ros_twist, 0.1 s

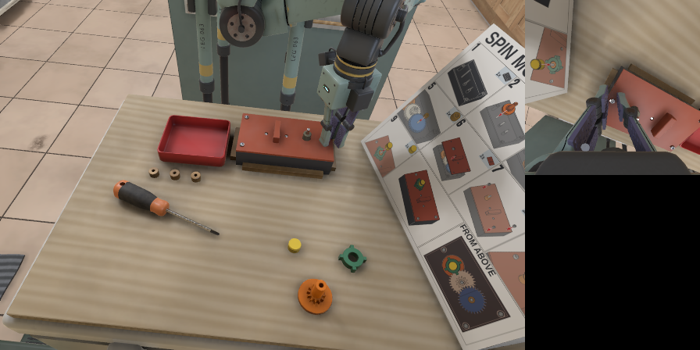R 552 235 79, 0 0 -100, 52 -86 0, 14. Base. Camera 1032 135 516, -63 -3 -78, -14 99 7

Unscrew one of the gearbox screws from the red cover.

twist: {linear: {x: -0.002, y: -0.013, z: 0.001}, angular: {x: -0.02, y: 0.01, z: -1.85}}
gripper: {position: 0.014}
cmd_vel: {linear: {x: 0.000, y: 0.000}, angular: {z: 0.00}}
